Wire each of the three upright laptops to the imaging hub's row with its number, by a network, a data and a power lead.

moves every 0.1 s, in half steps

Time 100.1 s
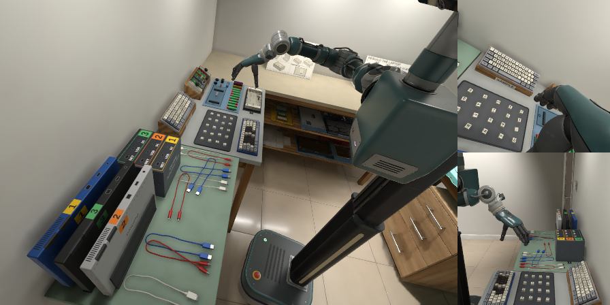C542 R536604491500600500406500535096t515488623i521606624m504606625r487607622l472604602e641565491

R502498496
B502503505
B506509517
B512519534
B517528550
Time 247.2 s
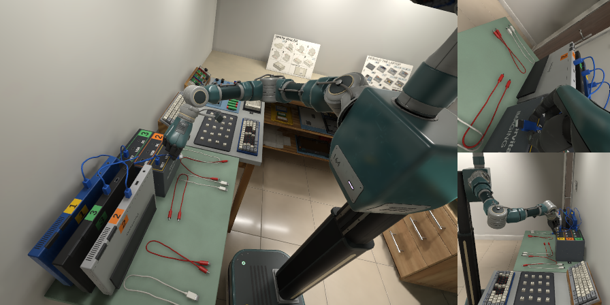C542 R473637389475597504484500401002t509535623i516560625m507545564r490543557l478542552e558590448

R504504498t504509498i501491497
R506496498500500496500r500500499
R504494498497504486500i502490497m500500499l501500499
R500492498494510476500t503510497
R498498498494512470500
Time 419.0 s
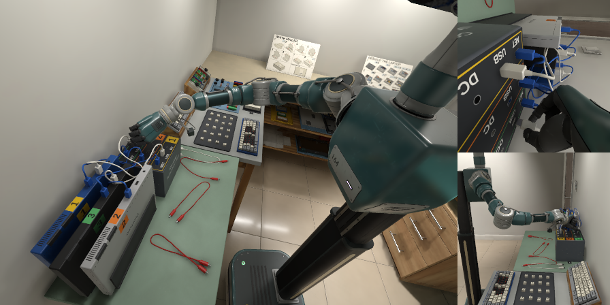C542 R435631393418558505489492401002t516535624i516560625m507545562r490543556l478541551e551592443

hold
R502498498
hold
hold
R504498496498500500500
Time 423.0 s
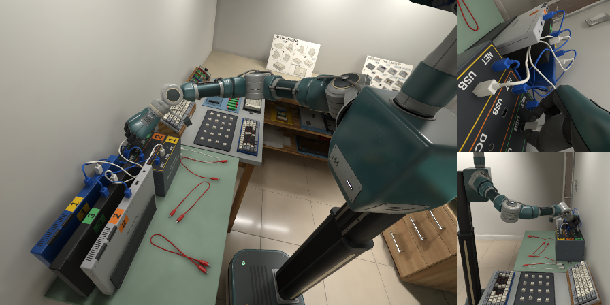C542 R436633393448585507473491404002t514535624i517560626m507545562r490543556l478541551e542585441

R502502500502488500500
R502502500502486500500
R502502500500486500500
hold
hold
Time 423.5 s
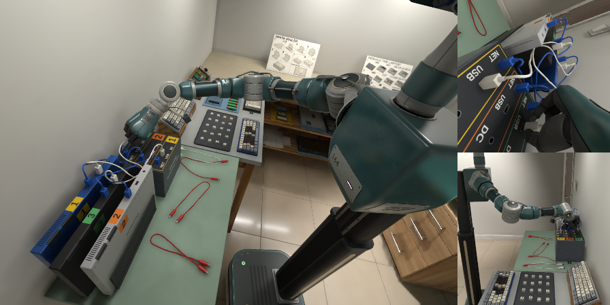C542 R436633393448585502482491402002t514535624i517560626m507545562r490543556l478541551e541586439

hold
R502504498498508500500t503524490i503475489m500500501r500500501l501500501
R502506498496514500500t505535482i506464480
R502512500496514500500t506537481i506463479
R502516502496512500500i505463478r500500499l500500499
R500516504496508500500
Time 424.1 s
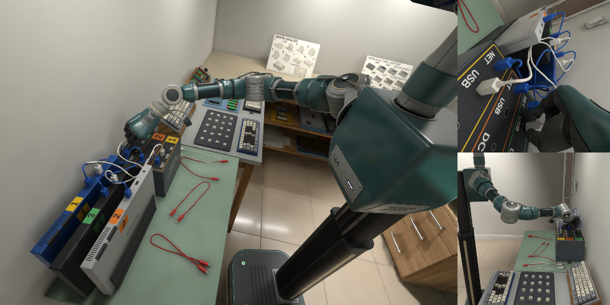C542 R436634393447585503474488404000t510537623i516559626m507545563r490543557l479541552e542587440

R496518506494504500500
R496518506
R498516504498500500500
hold
hold
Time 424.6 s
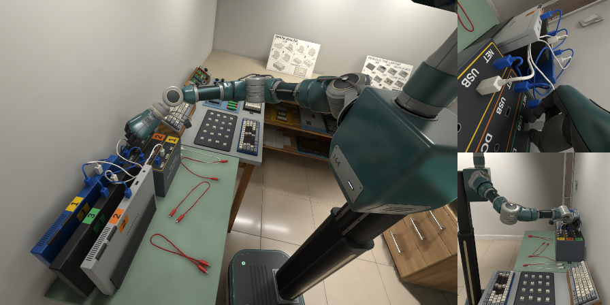C542 R435635393447585501473484405000t507539622i517559626m507545563r490543556l478541551e543588439

R500502502508496497500t513531485i506465481m500500499
R502494500512490495500t512525490i505471487
R504486500512488495500t511521492i503476489
R508480499509490493500t510518493i503479491
R512478501509490489500t508516494i502481492
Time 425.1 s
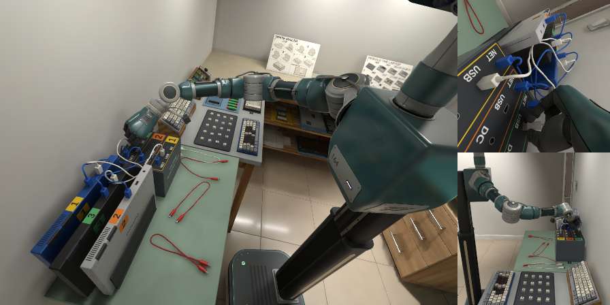C542 R436633394450587503479492403000t510537623i518559626m507545562r490543556l478541551e540586439

R516478503507488485500t507515495i500483493
R520482504505490482500t506515496i502485495
R523486506502490480500t505514496i502486496e486480497
R525492508502490478500t504514496i502487496
R527494512502490476500t503513496
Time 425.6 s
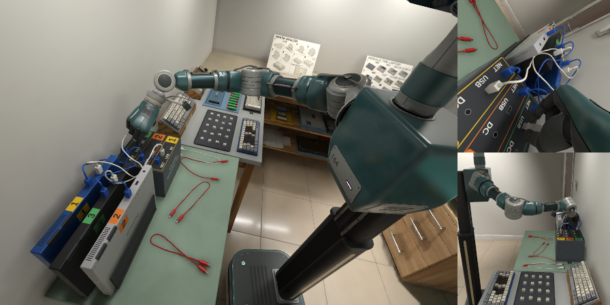C542 R441630396465593503488498401002t514535624i516560626m507545562r490543556l478541551e537581439

R527498510500492476500t501509498i501491497
R525502508500492476500t500506499i501494498m499500501r500500501l500500501
R523508506500494480500t500507498m499500503r500500502
R516508503501496484500l501499502
R512510501501496486500m500500503r500499502
